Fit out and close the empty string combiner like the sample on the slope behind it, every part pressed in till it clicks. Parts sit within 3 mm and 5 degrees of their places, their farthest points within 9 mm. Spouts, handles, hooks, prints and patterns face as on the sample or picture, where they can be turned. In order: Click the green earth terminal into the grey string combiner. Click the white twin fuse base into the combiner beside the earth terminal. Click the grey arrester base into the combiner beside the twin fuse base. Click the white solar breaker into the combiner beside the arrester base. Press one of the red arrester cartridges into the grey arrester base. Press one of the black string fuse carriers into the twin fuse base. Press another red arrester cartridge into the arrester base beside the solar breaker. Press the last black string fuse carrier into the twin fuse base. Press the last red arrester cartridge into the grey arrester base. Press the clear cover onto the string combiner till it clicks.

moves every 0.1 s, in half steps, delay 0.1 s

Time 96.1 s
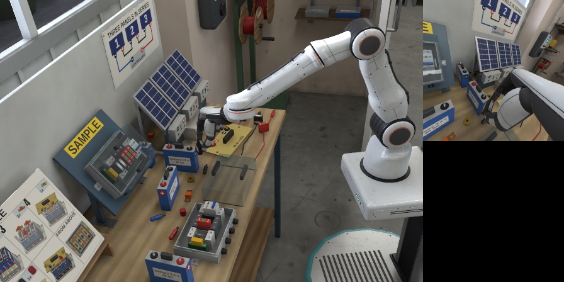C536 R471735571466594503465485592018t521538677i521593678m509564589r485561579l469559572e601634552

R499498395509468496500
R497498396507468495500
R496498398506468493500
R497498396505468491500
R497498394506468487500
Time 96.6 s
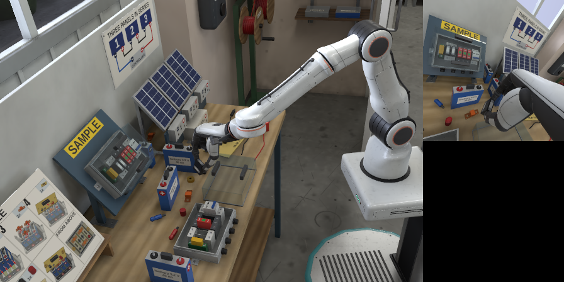C536 R471735542471596501438480576018t521538677i521593678m509564589r485561579l469559572e602634546

R495496396505466485500
R494496399502466484500
R493496402502468482500
R494496403503468480500
R494498403502468478500
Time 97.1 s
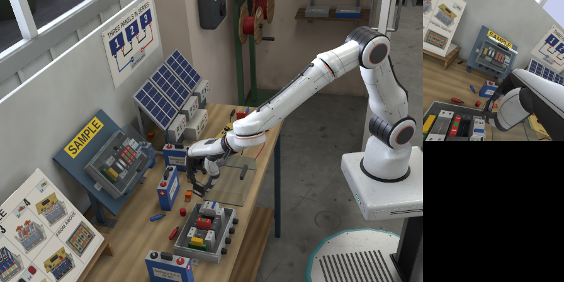C536 R470735514487599500416489553018t521538677i521593678m509564589r485561579l469559572e598637540

R495502407501470480500
R494514414500474483500
R496534437499480486500
R498552462498486490500
R499554486
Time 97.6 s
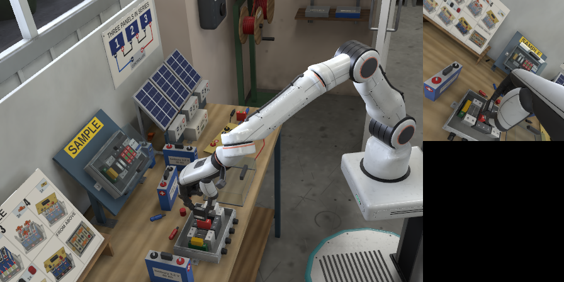C536 R470742494502600501406502533018t521538677i521593678m509564589r485561579l469559572e589643532

R500540500
R501524504
R501514504
R501508504
R501504504
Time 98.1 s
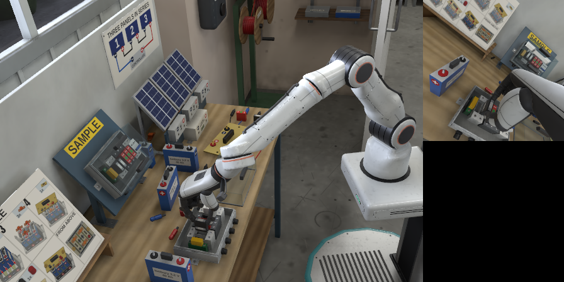C536 R470750493502600500406502533018t521538677i521593678m509564589r485561579l469559572e587645531

hold
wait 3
R501498504
R502498506
hold
R501496504t502528491
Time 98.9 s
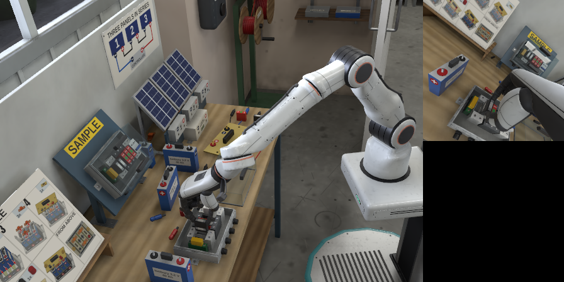C536 R470750494502600500406502533018t521538677i521593678m509564589r485561579l469559572e587645531

hold
hold
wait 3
R501500502501498502500
R501502502499496503500
R501508502
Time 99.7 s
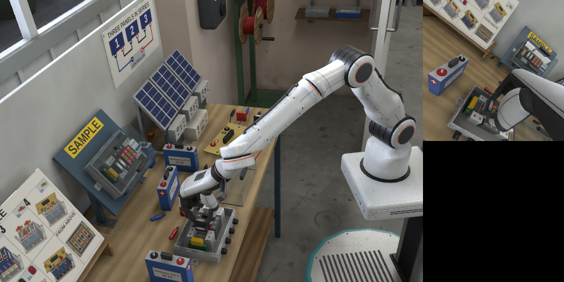C536 R469750494501600500405501532018t521538676i521593678m509564589r485561579l469559572e587645532

R501512504
R503518503
R503518501
R503518501
R501518502
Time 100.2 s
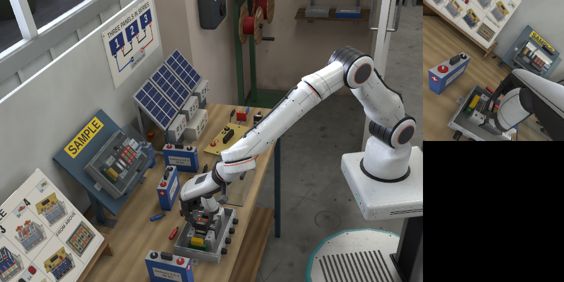C536 R469754494501600500405501531018t521538676i521593678m509564589r485561579l469559572e586646531

R503520503
R503526503
R503530503
R503530503
R503528503
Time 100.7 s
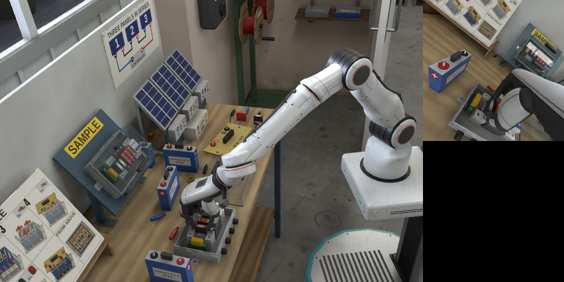C536 R469757494500600499405500531018t520538676i521593678m509564589r485561579l469559572e585646531

hold
R503516501
R503504501
R503504501
hold
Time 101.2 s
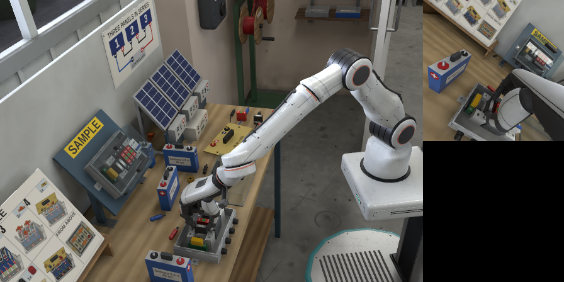C536 R469757494501600500405501531019t520538676i521592678m509564589r485561579l469559572e585646531

hold
R503500501
R503496501
R503494501
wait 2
R503498501t501514497i502486497
Rt500499500i500499500
R503496503i500501500
R503490503t500499500i500501500
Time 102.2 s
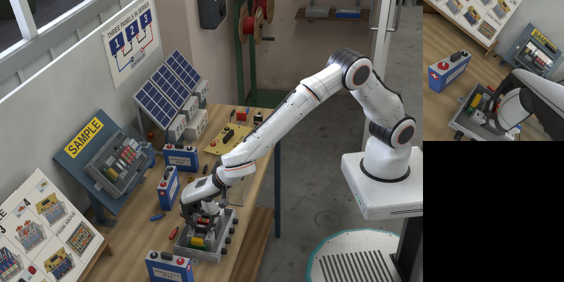C536 R469757494501600500405501531021t520536676i521594678m509564589r485561579l469559572e585646531

R503474503t500498500i500501500
R506456509t500497500i500501500
R515446533500496500500t500492500i500509499m500498504r500498505l501498503
R526450561500492500500t501487500i501515499m500496506l501497505
R537468582500490500500t501486500i500516500m500499512r500497510l501497508
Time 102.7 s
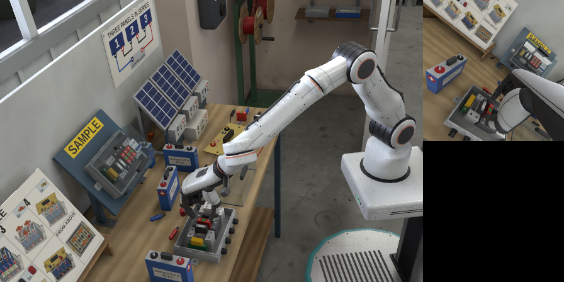C536 R472746500500600500404501529033t521528676i521604678m509561593r486559583l469557575e592641536

R541488593500490500500m500500509r500500506l500499505
R543502597499488498500m499501508r500500505l500500504
R541502598499488498500i500501500m499501504r500500503l501500502
R543500597502490499500m500501503r500500503l501500502
R543500597502490499500l501500502
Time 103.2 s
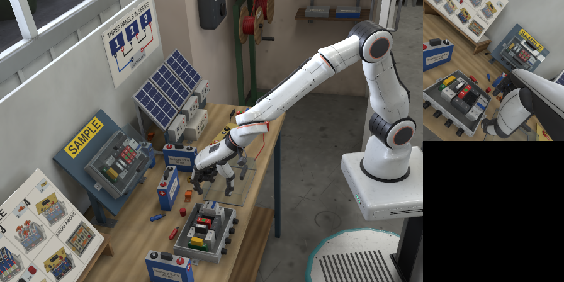C536 R483745526500600499402501518048t521519676i521614678m509562605r486558591l469556582e605633548

R543502597502488499500r500499502l501500502
R543502597501490497500
R543500597501490497500
R541500591500488500500
R540502590500488500500
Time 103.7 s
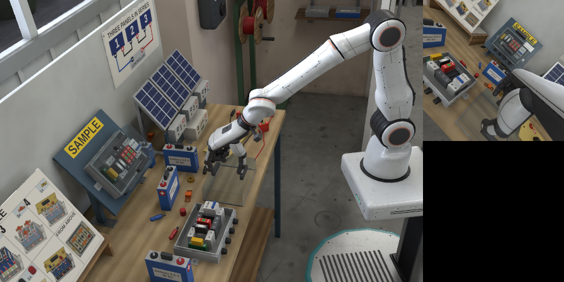C536 R493746552501600499400501507048t521518676i521614678m509562605r486557593l470556584e616629555

R539502588502490499500
R538500584501490497500
R537500582501490497500
R537502587502490499500
R541502591502488499500
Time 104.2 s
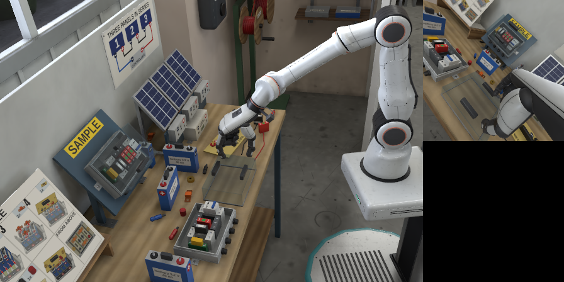C536 R503746575501600499400501498048t521518676i521614678m509562605r486557593l470556584e622628559

R542502595502488499500
R543504597502488499500
R543504597501488497500
R543502597503488497500
R543502597503488497500
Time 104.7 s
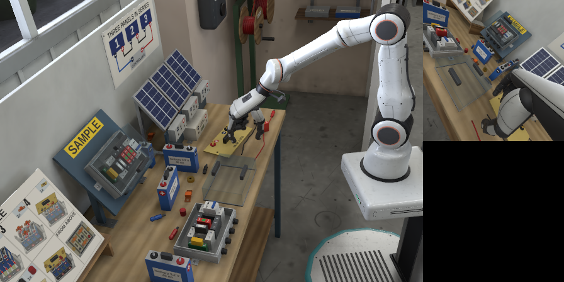C536 R514747601500600499401500487048t521518676i521614678m509562605r486557593l470556584e621629564

R543504597501488497500
R542504595501488497500
R542502595501488497500
R543502597501490497500
R542502595501490497500
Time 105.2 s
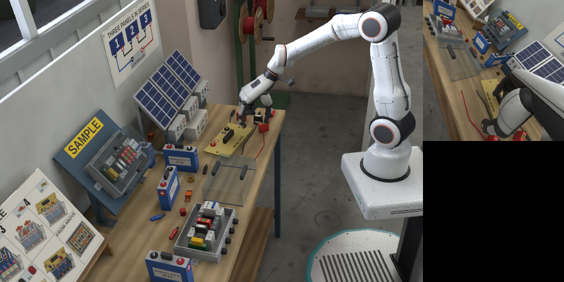C536 R525748628501600499403501476048t521519676i521614678m509562605r486557593l470556584e616632575

R543508593503488497500
R538518584502490499500
R530528565502492499500
R517538536
R506538510
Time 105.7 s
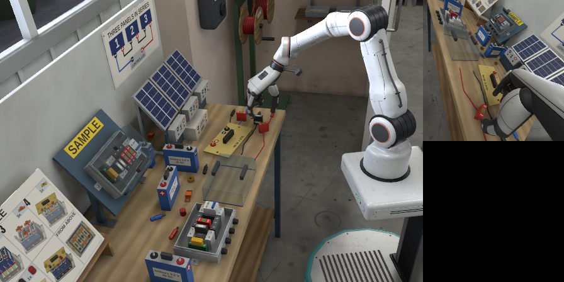C536 R534753647501600500405501468048t521518676i521614678m509562605r486557593l470556584e612637588

R499528498
R499512496
R501506497
R501504497
hold
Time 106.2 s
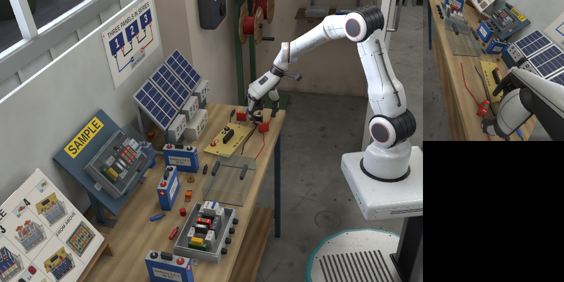C536 R534758648501600501405501468048t521518676i521614678m509562605r486557593l470556584e611638590

hold
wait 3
R500498496
R500500496
hold
hold
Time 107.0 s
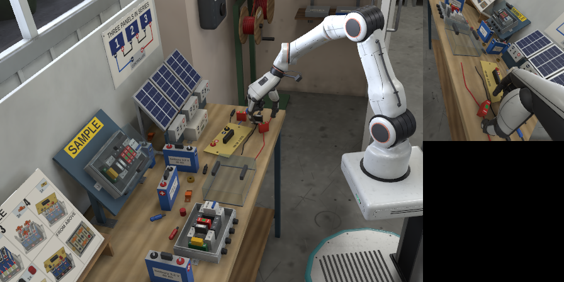C536 R533759647501600501405501468048t521518676i521614678m509562605r486557593l470556584e611638590

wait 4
R501504497t500506500i500495500
R501510497498500501500
R501516497i500495500
R501518497t500504500i500495500
R501518497i500495500
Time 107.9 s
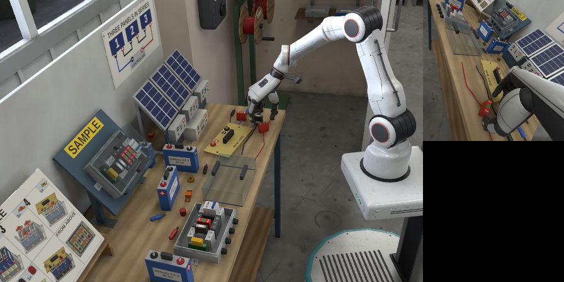C536 R533762647501600500405501468039t521525676i521608678m509562605r486557593l470556584e610639591

R501516497t500504501i500495500
R501510497t500504500i500495500
R502504499t500504500i500495500
Rt500505500i500495500
Ri500495500
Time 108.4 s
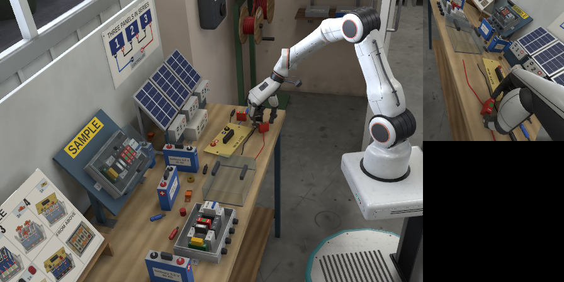C536 R534765647501600500405501468030t521530676i521601678m509562605r486557593l470556584e609639592

R499498498t500504500i500495500
Rt500504500i500495500
Rt500504500i500494500
Rt500504499i500495499
Rt501514497i502485496m500500497r500500497l500500498
Rt502524493i503476492m500499495r500500496l501500496
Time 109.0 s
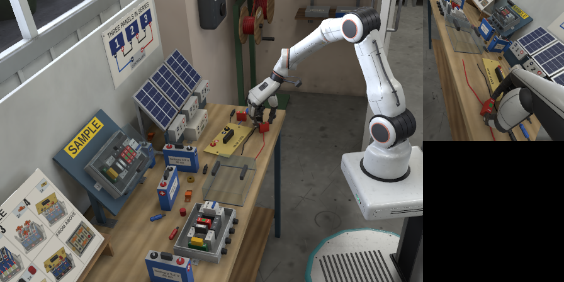C536 R533765647501600500405501468023t521534677i521595678m509562605r486557593l470556584e609639592

R501496497t502527493i504474492r500500496
R501476497t502528493i504474492m500500495r500500496l501501496
R499454492500502500500m500500495r500500496l501501496
R487440467500506500500r500501496
R475442437500508500500m500500496r500501496l500501497
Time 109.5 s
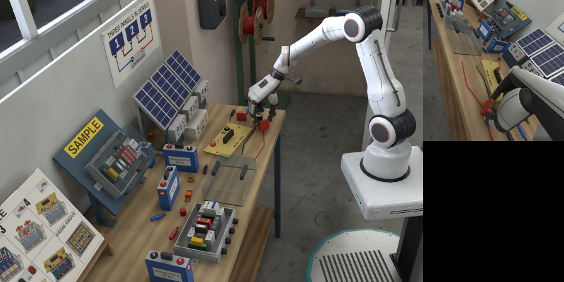C536 R533758646501600500405501470021t521535676i522594678m509562597r486557586l470557578e612636587

R464456415500510500500m500500496r500501496l500501497
R460474404500512500500
R458482400500512500500m500501496r500501497l500501497
R458482398500512500500
R458482398498514501500r499502498l500501498
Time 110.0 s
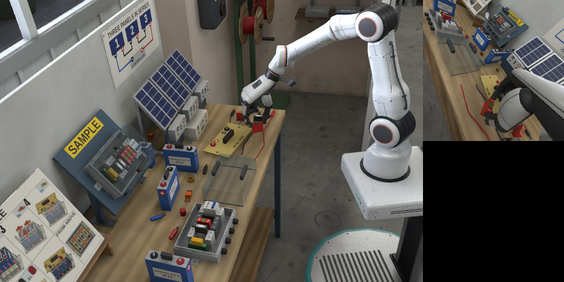C536 R523749621502600500402502480021t521535676i522594678m509562591r486558581l469558573e618630570

R459484402499514503500m500501498
R458482398499514503500
R458482398499512503500r500502499
R456482401499512503500
R459482402498514501500
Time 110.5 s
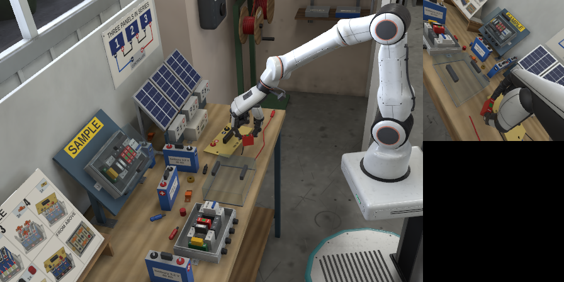C536 R511745594502600500400502493022t521535676i522594678m509564589r486561580l469559572e623628560

R460482404498514501500
R461482408499512503500
R460484410499512503500
R463484412498512501500
R463484412498512501500
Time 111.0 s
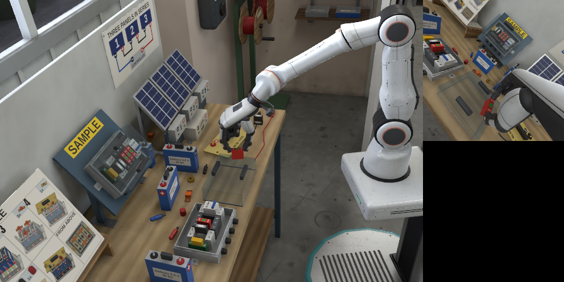C536 R500741569502600501400502505022t521535676i522594678m509564589r486561579l469559572e623628557

R461482408498512501500
R461484406498514501500
R459482402499514503500
R458484400499514503500t503528493
R456482401498512501500
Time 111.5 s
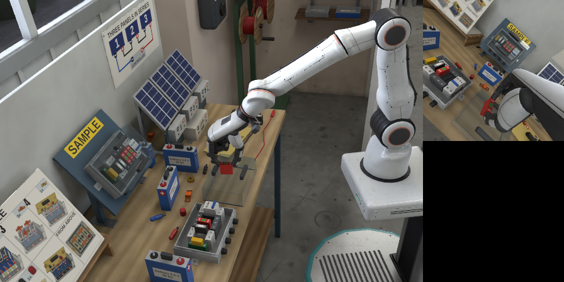C536 R489737543502600501401502517022t521535676i522594678m509564589r486561579l469559572e615630553

R457482403498512501500
R459482402498514501500
R461488406498514501500
R462498410498512501500
R470514430500508500500
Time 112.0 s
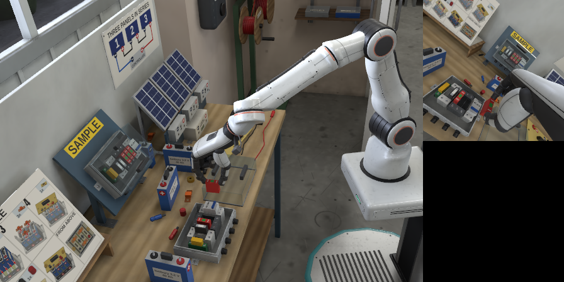C536 R478734516502600500404502530022t521536677i522594678m509564589r486561579l469559572e601635543

R485530463501504502500
R496536491
R503526501
R501512504
R503504503
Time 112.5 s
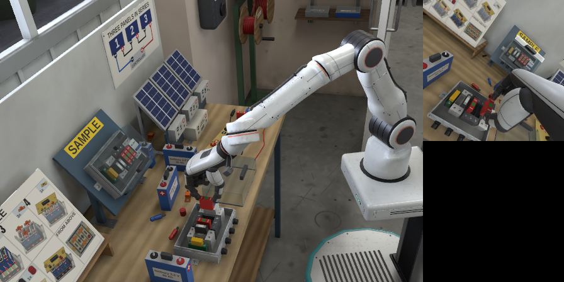C536 R475741509502600501405502532022t521536677i522594678m509564589r486561579l469559572e596638540

R503502503
hold
hold
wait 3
R502498506
hold
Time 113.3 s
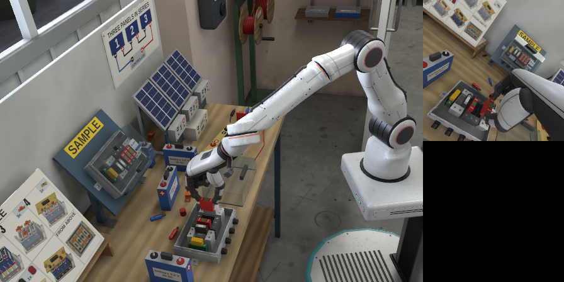C536 R475742509502600500405501532022t521536677i522594678m509564589r486561579l469559572e596638540

hold
hold
hold
Rt504527492
hold
hold
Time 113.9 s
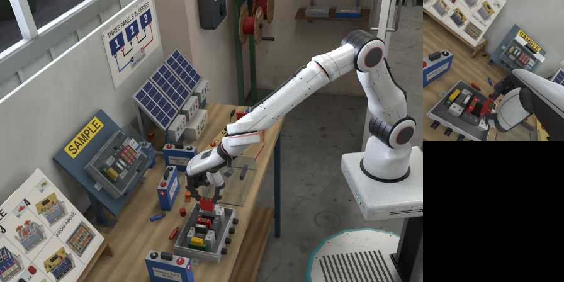C536 R475742509502600500405501532022t522536676i522594678m509564589r486561579l469559572e596638540

R501500502499502498500
R500504504499504498500
R500518504
R501532502
R503532501
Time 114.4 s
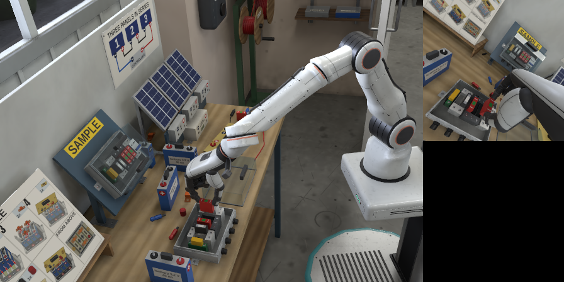C536 R474745510503600500406502534022t523536676i522594678m509564589r486561579l469559572e595638539

R503524501
R503516501
R501514502
R501514502
R503514501
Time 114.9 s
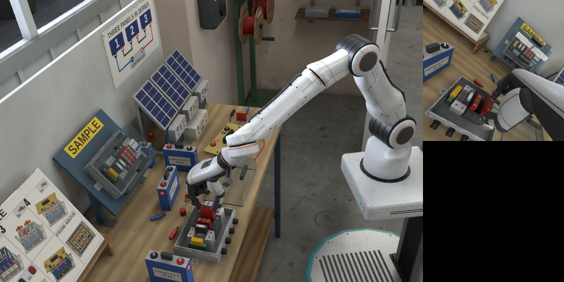C536 R474752509503600500406502534022t523536676i522594678m509564589r486561579l469559572e592640538

R503514501
R503514503
R503518503
R503524501
R504530500
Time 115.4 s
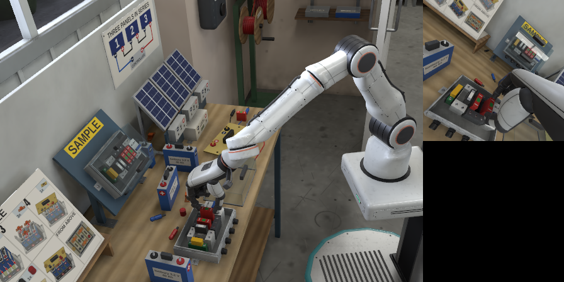C536 R474754510502600500406502534021t521536676i522595678m509564589r486561579l469559572e591640538

R504528500
R504530500t503526493i504472491
R504534500
R504526500
hold
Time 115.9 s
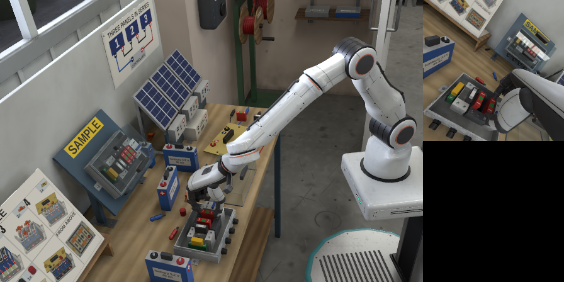C536 R474757510502600500406502534022t520535676i522594677m509564589r486561579l469559572e589642537

R504512500
R504500500
R504500500
R504500500
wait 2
R504498500
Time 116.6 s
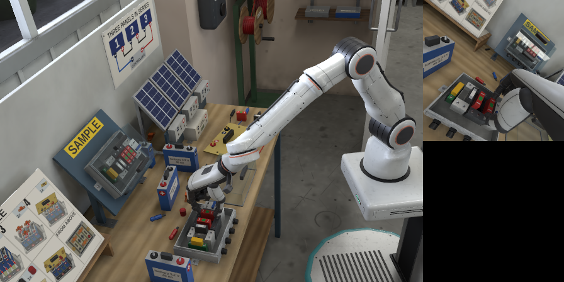C536 R474757510502600500406502534022t521535676i522594678m509564589r486561579l469559572e590641537

R504494500
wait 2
R504496500t501514497i502486497
R503498501t500499500i500499500
R503496501i500501500
R503490501t500498500i500501500
R503472503t500498500i500501500
R506454509t500497500i500501500
R517446536t500492500i500509499m500499506r500497504l501498505
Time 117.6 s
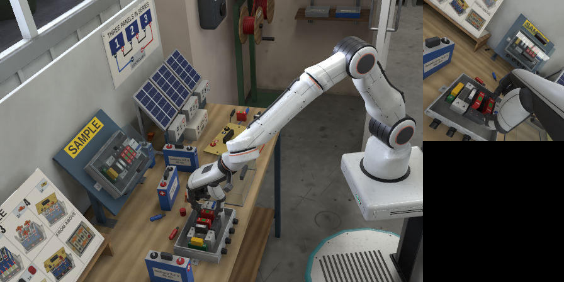C536 R474753510502600500406502534026t521533676i522597678m509564589r486561579l469559572e592640539

R527450567t501488500i500515500m500499508r500496505l500498504
R534470592m499501510r500497509l501497508
R539492603m499500509r500499505l500499505
R540502607m500499507r500500504
R539502603m500499505r500500503l501500502
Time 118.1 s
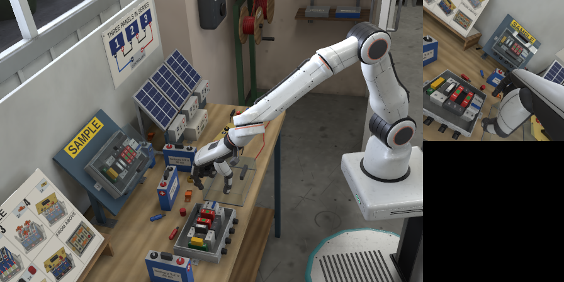C536 R482746531502600500406502534045t522521676i522612678m509563601r486557588l469556580e605633548

R539500603m500499503l501500502
R539502603m500500502r500500503l501500502
R541500602r500500503l500500503
R541502604r500500503
R540500607
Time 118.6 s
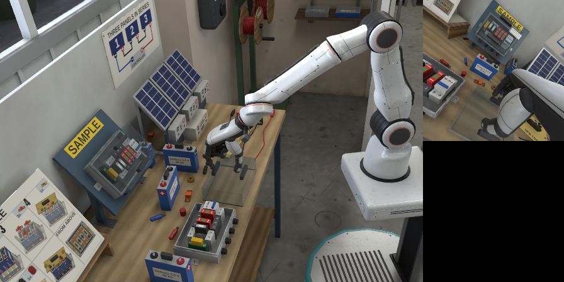C536 R492746558502600499406502534045t522520676i522612678m509562605r486557593l470556584e615630555

R539502605
R539500603
R541502602
R541500602
R541502604
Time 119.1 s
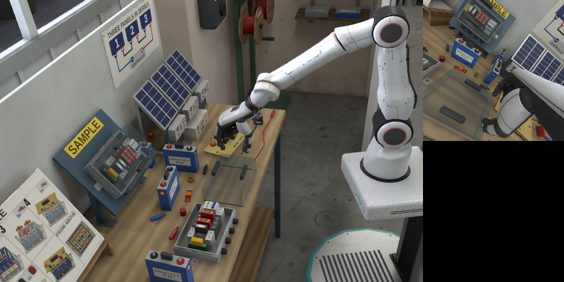C536 R501747584502600499406502534045t522520676i522612678m509562605r486557594l469556585e620629558

R539502603
R539500603
R539500603
R541502604
R541504602
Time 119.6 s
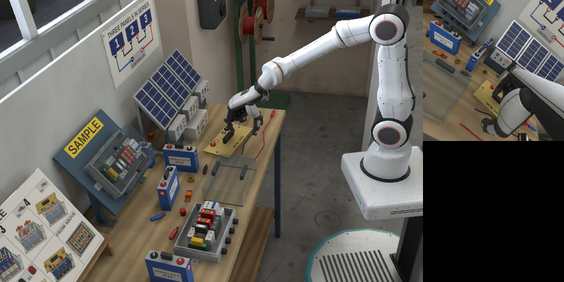C536 R512747615502600498406502534045t522520676i522612678m509562605r486557594l469556585e620629564

R541502602
R540502600
R539500603
R541502602
R541504602
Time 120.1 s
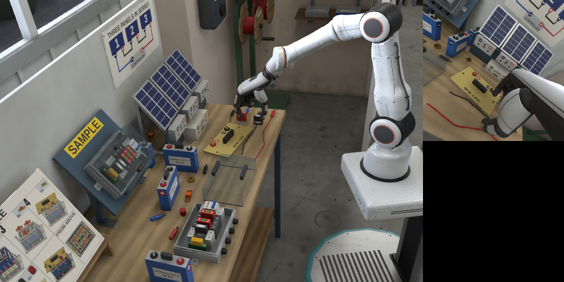C536 R522748643502600498406502534045t522520676i522612678m509562605r486557594l469556585e616631574

R537512593
R532522580
R520536550
R507540519
R503532501
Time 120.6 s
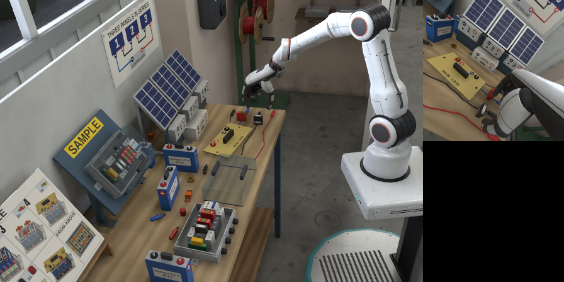C536 R530754663502600498406502534045t522520676i522612678m509562605r486557594l469556585e613636586

R501518497
R501508497
R499504498
R499502498
hold
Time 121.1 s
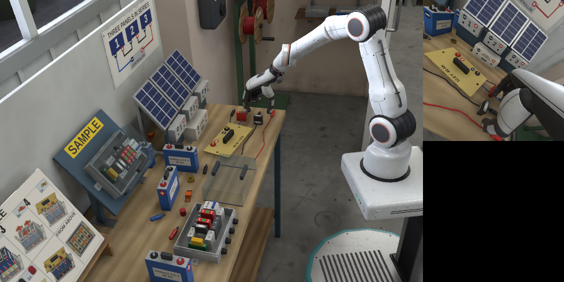C536 R530758663502600499406502534045t522520676i522612678m509562605r486557594l469556585e612636587

R501498497
hold
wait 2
R500498496
hold
R499498496
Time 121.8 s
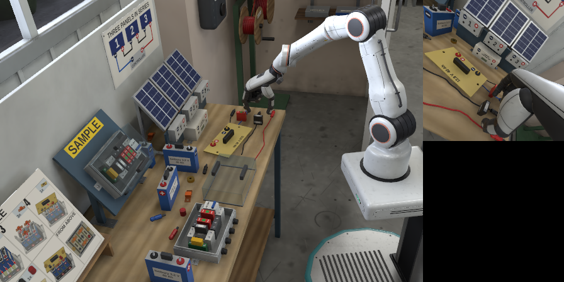C536 R530759663502600499406502534045t522520676i522612678m509562605r486557594l469556585e612636587

hold
hold
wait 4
R501504497t500506501i500495500
R501512497
R501518497501500502500t500505500i500495500
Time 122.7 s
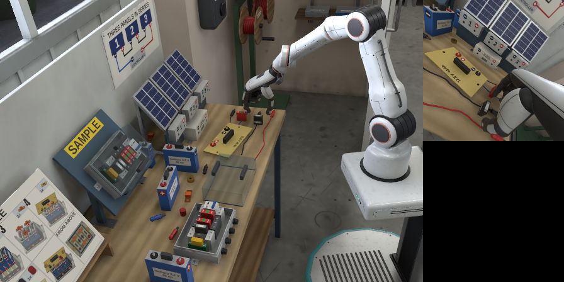C536 R530760663502600499406502534039t522524677i522609678m509562605r486557594l469556585e611637587

R500518500t500505500i500495500
R502516499t500505500i500495500
R501516497i500495500
R501512497t500505500i500495500
R499506498t499505500i499495500
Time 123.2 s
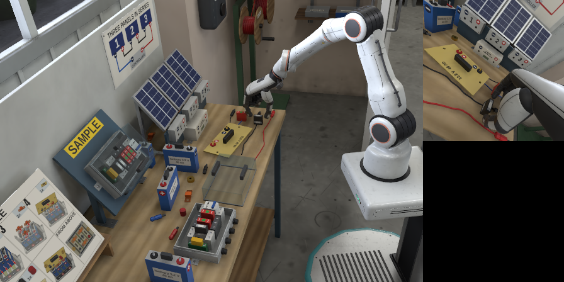C536 R530765663501600499406501534029t522531677i522602678m509562605r486557594l469556585e610638589

Rt500505500i500495500
Rt500505500i500494500
Rt500505500i500494500
Rt500505500i500494500
Rt500504499i500495499
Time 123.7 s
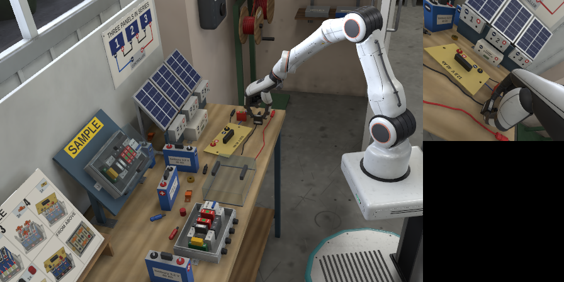C536 R529765663501600499406501534020t522537677i522596679m509562605r486557594l469556585e610638589

Rt501514496i502485496m500500497r500500497l501500497
Rt502524493i503476492m500499495r500500496l501501496
Rt502528492i504473491r500500496
R501496497t502528492i504473491m500500495r500500496l501501496
R501478497m500500495r500500496
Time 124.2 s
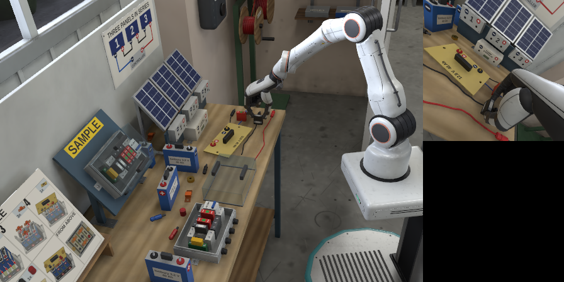C536 R529765663501600499406501534017t521538677i522593678m509561600r486557589l470557580e610638589

R499456492r500500496l500501497
R489440468m500500496r500501496l500501497
R479442435m500500496r500501496l500501497
R470458413
R465478402m500501496r499501496l500501497
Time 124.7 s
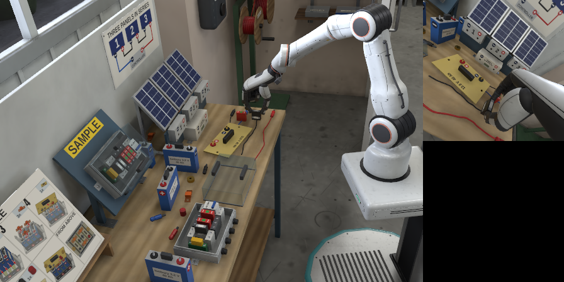C536 R525752651501600500406501534017t521538677i522593678m509562593r486558583l470558575e615633578

R463488396
R463488396
R463486396m500502498r500502499l500500499
R463486396
R465486400
